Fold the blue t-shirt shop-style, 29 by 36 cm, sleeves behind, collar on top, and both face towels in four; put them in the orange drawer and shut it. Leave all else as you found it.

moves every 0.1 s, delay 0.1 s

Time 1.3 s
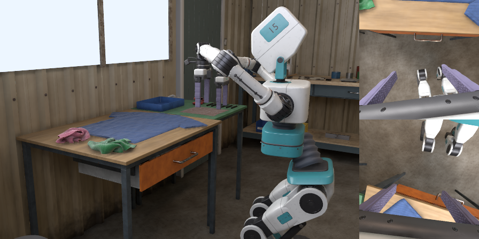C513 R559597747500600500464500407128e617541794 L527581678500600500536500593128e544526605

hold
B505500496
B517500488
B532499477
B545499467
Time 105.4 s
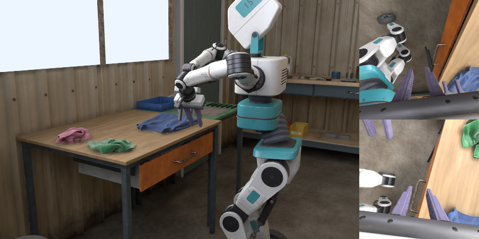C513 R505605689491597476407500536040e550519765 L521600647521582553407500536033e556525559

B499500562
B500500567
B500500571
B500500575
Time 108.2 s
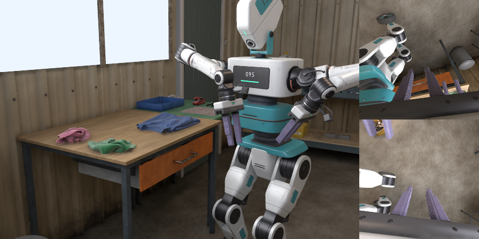C513 R552605586517597481427500432040e503519660 L596600582461582542427500432033e692526575

B551500500
B557500501
B561500501
B564500500
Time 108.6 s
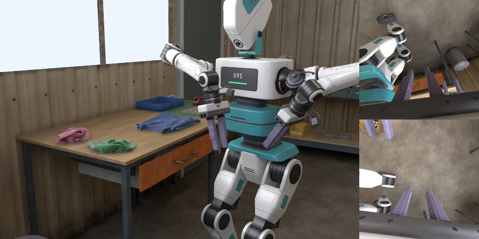C513 R534605569518597481427500432040e485519643 L578600565461582542427500432033e674526558

B565500500
B563500501
B560500501
B554500500
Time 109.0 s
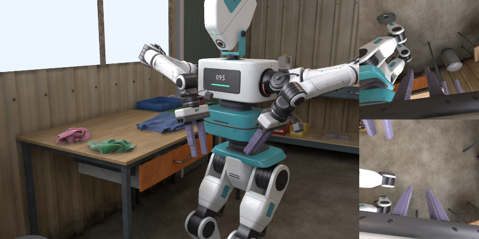C513 R514605550518597481427500432040e464519624 L558600546461582542427500432033e653526539

B547500500
B539500500
B529500500
B518500500
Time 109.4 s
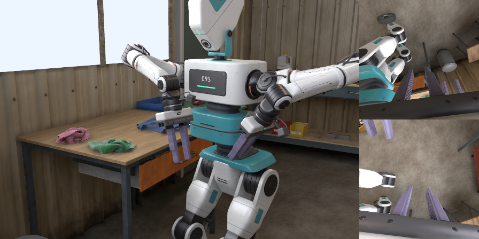C513 R500606538518597482427501432040e451519612 L544600534461582542427500432033e640526527

hold
B501500496
B500500489
B502500481
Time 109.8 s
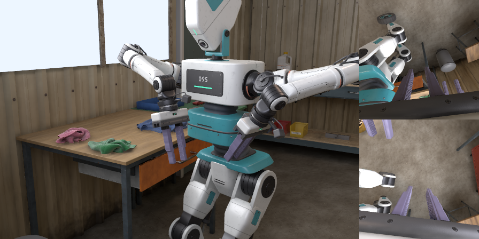C513 R498605537517597481426500433040e450519612 L542600533462582542426500433033e637526525

B503500473
R499500500 B504500465
B505500458
B506500452
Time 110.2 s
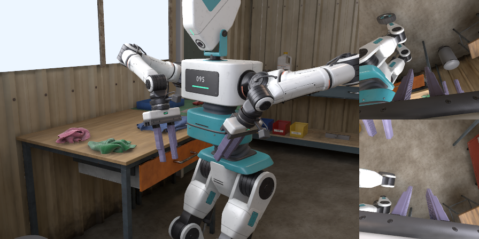C513 R488605542515597479419500441040e447519622 L531600533466582546419500441033e625526515

L499500500500501500500 B506500446
R500500501 B507500440
B507499435
R499500500 B508499430
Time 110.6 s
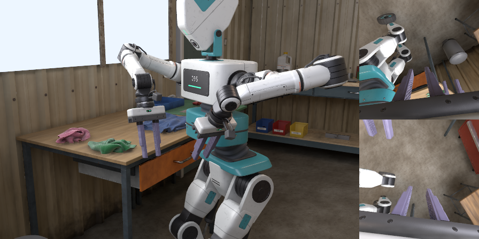C513 R471605553511597477410500457040e445519639 L511600537476582552409500458033e601526502

B508499426
B508500424
B508500422
B509499419
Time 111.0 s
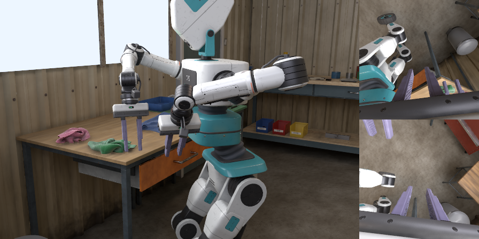C513 R452605572506597475402500479040e448519661 L488600546489582556402500480033e567526491

L499500501 B509499418
L499500501 B509499419
B508500420
B508500421
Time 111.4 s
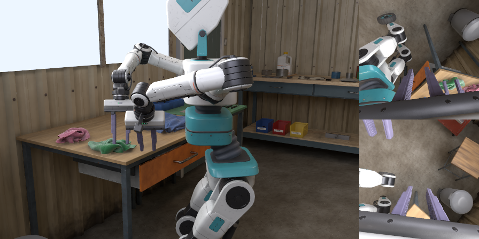C513 R438605596499597474400500504040e456519684 L466600562503582557400500505033e529527489

B508499423
B508499426
B508499430
B507500435
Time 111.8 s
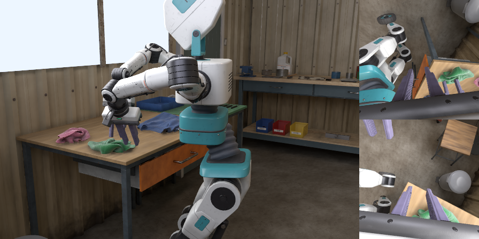C513 R431605621493597475404500527040e469519702 L451600581516582555404500528033e495527496

B507500440
B506500446
B505500452
L501500499 B504500458
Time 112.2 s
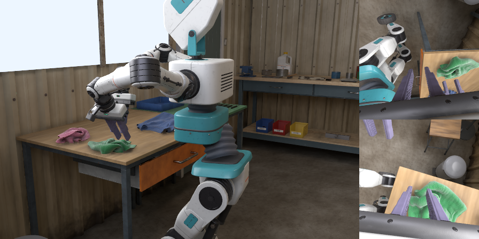C513 R429605639489597476410500543040e480519713 L442600597525582551410500544033e471527505

B504500465
B503500473
R500500499 B502500480
B501500488
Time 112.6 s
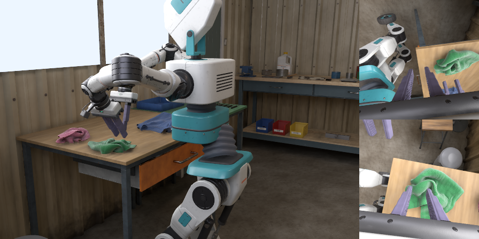C513 R430605649487597477414500551040e487519718 L439600606529582549414500551033e459526512

L500500499500499500500
hold
hold
hold
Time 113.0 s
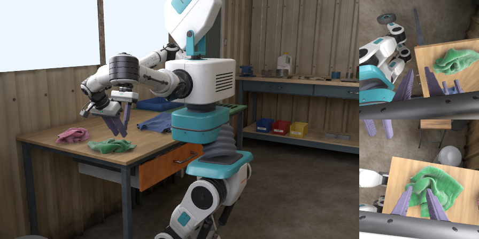C513 R430605649487597478414500551040e487519718 L439600606529582549414500551033e459526512

R501500502500499500503 L499500502500501500505
R504498509501496503500 L492499510498504503500
R506497516502494505500 L485498518496507506500
R507496521503492506504 L480498522495509507508
